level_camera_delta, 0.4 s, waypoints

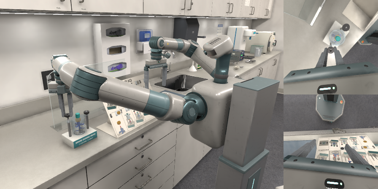R 86 380 1219, 0 100 0, -79 0 -61, 128. L -369 441 945, 0 100 0, 100 0 4, 26. Base. Camera 615, 0 34 94, 100 0 0

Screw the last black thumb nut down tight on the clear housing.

R500500500500500500500 L499504500500494500494 B500500500
